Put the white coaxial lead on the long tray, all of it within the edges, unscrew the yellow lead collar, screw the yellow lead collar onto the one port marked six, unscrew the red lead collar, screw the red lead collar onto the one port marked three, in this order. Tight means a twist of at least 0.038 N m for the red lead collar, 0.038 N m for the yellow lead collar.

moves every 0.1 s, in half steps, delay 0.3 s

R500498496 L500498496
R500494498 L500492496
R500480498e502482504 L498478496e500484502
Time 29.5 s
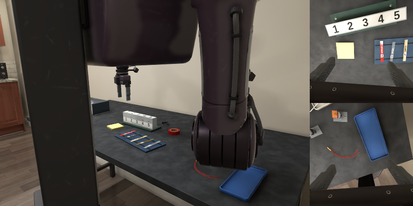C513 R557554410500600500552500414110e528531330 L456554539500600500552500415110e436436482

R500464496e500464504 L498460496e500468502
R500452496e502456504 L500450496e502460502
R498450496e503458506 L499450494e502458500
R500454498e503458506 L499452494e502460500
R500464498e500460504 L500462496e500468504
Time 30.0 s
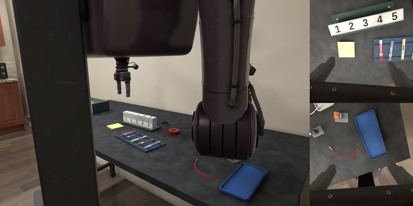C513 R557548410500600500552500414110e528527330 L456548540500600500552500415110e436431482

R500480498e498468500 L498478498e503482506
hold
hold
hold
hold
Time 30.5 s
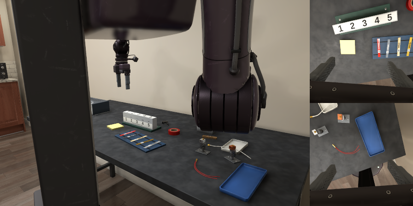C513 R557539410500600500552500414110e528516330 L456539539500600500552500415110e436421482

L499496494
B501502496
B502506486
B504511472
B507517458
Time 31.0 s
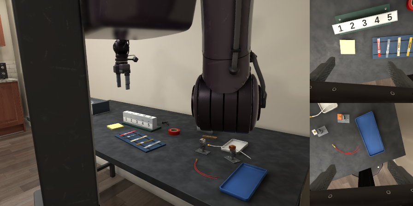C513 R557539410500600500552500414110e528516330 L456539539500600500552500415110e436421482

B509522447
B511525438
B512527432
B512529429
B512529429
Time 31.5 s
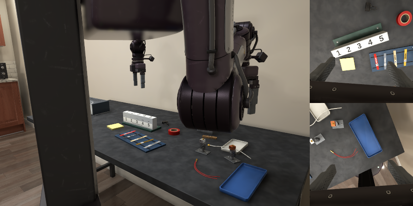C513 R563539407500600500538500408110e523516332 L482539550500600500539500408110e451421494

B512527432
B511525438
B509521446
B507517456
B505512469
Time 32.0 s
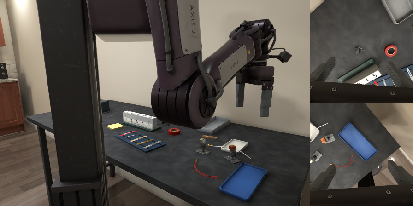C513 R571539400500600500512500401110e513516338 L531539559500600500513500401110e487421514

B503507483
hold
hold
hold
hold
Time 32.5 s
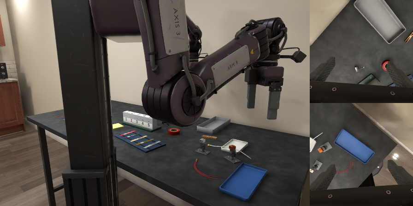C513 R575539395499600500500500400110e508516342 L555539559499600500500500400110e508420520

hold
hold
L498500496
L501504492502504498500
L507512487502510496500
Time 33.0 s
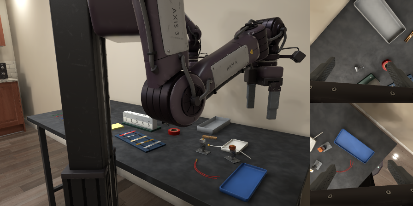C513 R575539395500600500500500400110e508516342 L555539559500600500501500400110e508421520

L513522485501514492500
L520532480503518490500e491532509
L527538473505522487500e487542511
L535542466507524485500e489550511
L542546462508526483500e487554509
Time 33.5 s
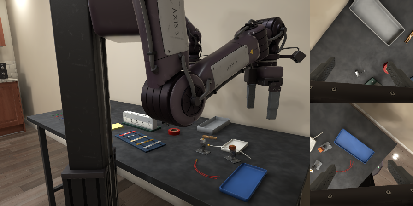C513 R575539395500600500500500400110e508516342 L558544556504600501492501400110e508423520

L550548455510528481500e485558508
L553546450512530479500e483562508
L559540446516530478500
L564536441518528476500
L566532435520526476500
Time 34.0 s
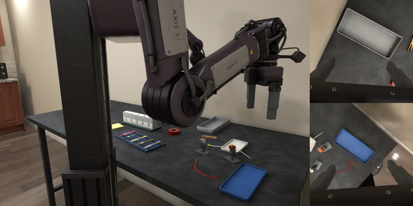C513 R575539395500600500500500400110e508516342 L570557546520598505468511406110e504435523

L564522435522522478500e479584488
L561512431520518480500e478588482
L555508428520514482500e477588476
L547502425521512486500e477590468
L539494426517510490500e476590460
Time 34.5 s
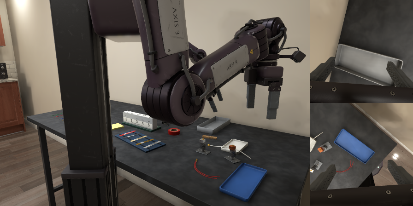C513 R575539396500600500500500400110e508516342 L588566530542590514451536420110e499456522

L531492427513506493500e477590452
L521488430514504495500e478586444
L511482435512502501500e480582438
L504480441509500505500e481578432
L497480448507498507500e483572427
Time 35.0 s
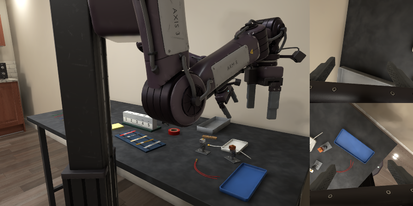C513 R575539395500600500500500400110e508516342 L600566510552582524449552432110e492480513

L487480455505498510500e484564423
L478480460503496514500e486558421
L468484463502496516500e488550419
L463486468498498518500e490542417
L457488468496498521500e494536418
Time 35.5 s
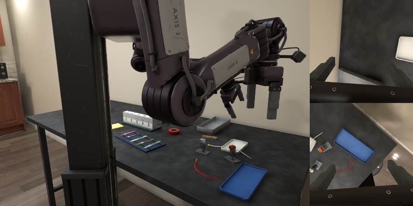C513 R575539395500600500500500400110e509516342 L599561495546584530445553435110e486500493

L453490469494498523500e496530420
L449494469490500523500
L447494469488502521500
L446494467486502522500
L448496467486502520500e501508436
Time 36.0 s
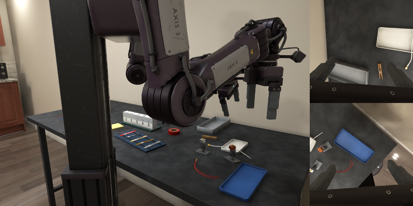C513 R575539395500600500500500400110e509516342 L587559487528592526438538432110e482512470

L451496469486504518500e499504446
L455496468485504516500
L459496470485504516500
L463496474487504513500
L468496477489502509500
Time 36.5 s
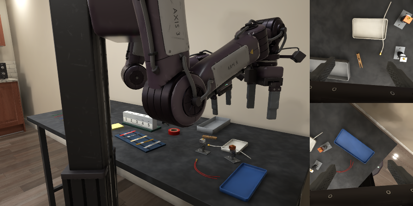C513 R575539395500600500500500400110e509516342 L573558478511599512430516430110e481515450

L474496481491502507500
L480496486495502507500
L489498489496502504500
hold
L498498498
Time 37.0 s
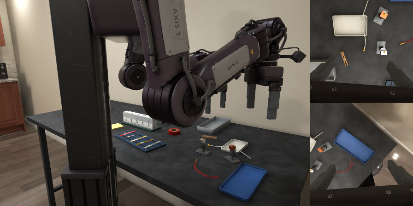C513 R575539395500600500500500400110e509516342 L565557472501600501427502432110e481514439

hold
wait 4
L496498496
hold
hold
L502504496500498500460
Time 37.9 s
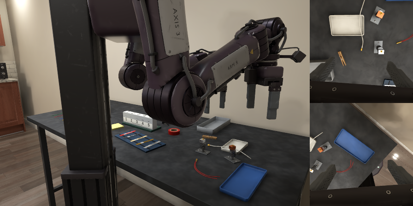C513 R575539395500600500500500400110e509516342 L564557471500600500427500432110e481514437

L517536486500494500460
L534572474500492500460
L541586470500492498500
L543588469500490498460
L541588468500490498460
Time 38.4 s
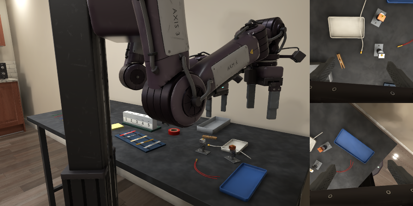C513 R575539395500600500500500400110e509516342 L566563469499600500429500430110e481514439

L537582470500490498460
L526568479500494498460
L515552486500496498467
L505538493
L502526498
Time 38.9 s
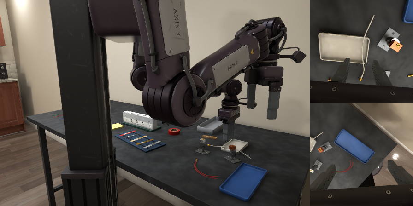C513 R575539395500600500500500400110e509516342 L578587461500600500435500424040e489516447

L498514498
hold
hold
hold
L500502500500500500486
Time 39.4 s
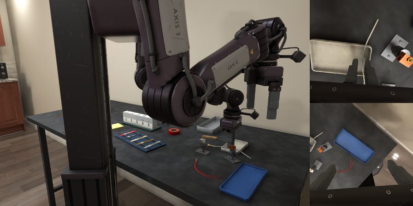C513 R575539395500600500500500400110e509516342 L579595460500600500436500423014e492517449

L500506502
hold
hold
L500498498
hold
hold
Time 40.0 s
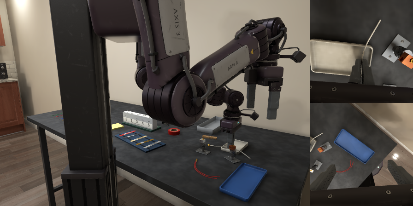C513 R575539395500600500500500400110e509516342 L579596461500600500436500423001e493517449

hold
hold
hold
hold
hold
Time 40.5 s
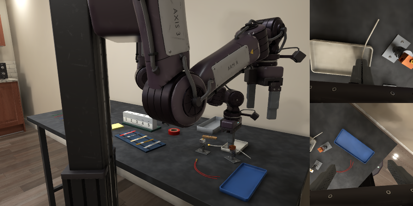C513 R575539395500600500500500400110e509516342 L580596461500600500436500423001e493517449

hold
Le503498512
Le504498522
Le507500525
Le507500525
Le509498525
Le513498527
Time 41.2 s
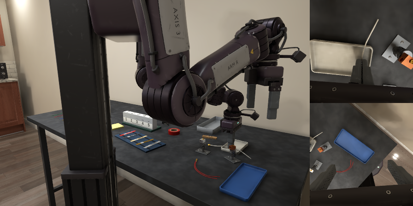C513 R575539395500600500500500400110e509516342 L580596460500600500436500423001e493516451

Le515498531
Le515496531
Le517494532
Le520494534
L498498498e522492536
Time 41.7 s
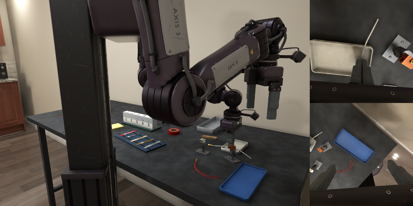C513 R575539395500600500500500400110e509516342 L580596461500600500436500423001e495516459

Le524490538
Le526486542
Le526484542
Le529482543
Le531480543
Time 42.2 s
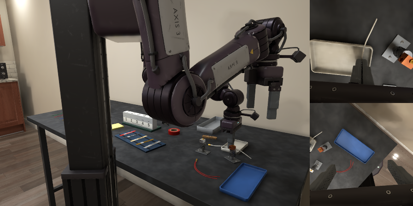C513 R575539396500600500500500400110e509516342 L580596461500600500436500423001e499514469

Le530478541
Le532476541
Le534474541
L498498498e534472537
Le535470533
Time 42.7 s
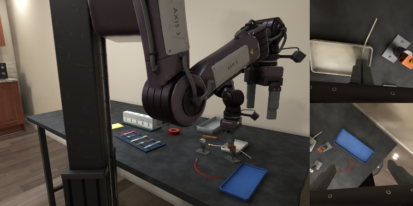C513 R575539395500600500500500400110e509516342 L580596461500600500436500423001e506508482

Le537468530
L498498498e537468528
Le537470524
Le536470520
Le536468518
